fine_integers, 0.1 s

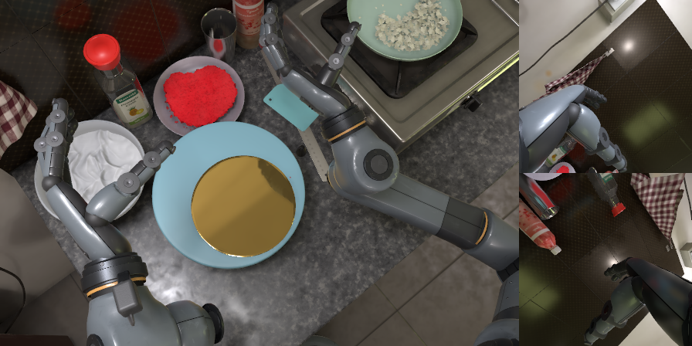R 588 -357 342, 65 -69 32, 72 69 3, 96, tips 17 -13 122, 29 106 123, 6 107 125, -18 107 121. L 558 -36 467, 53 -85 -1, -84 -53 -5, 96, tips 17 13 122, 29 -106 124, 6 -107 125, -18 -107 121. Camera 297 -28 977, 24 -20 -95, -62 -79 1
58757,-35689,34158,5244,11608,-6761,9600,1690,-1276,12192,2907,10605,12346,560,10709,12458,-1798,10691,12104,55795,-3598,46673,16092,-9411,16381,9600,1684,1261,12197,2905,-10594,12350,560,-10686,12460,-1800,-10704,12098

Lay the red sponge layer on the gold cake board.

61475,-34487,30046,6857,14524,-5435,9600,1682,-1267,12195,2905,10593,12351,560,10697,12462,-1797,10676,12109,55792,-3620,46696,16085,-9419,16375,9600,1684,1261,12197,2905,-10594,12350,560,-10686,12460,-1799,-10704,12098
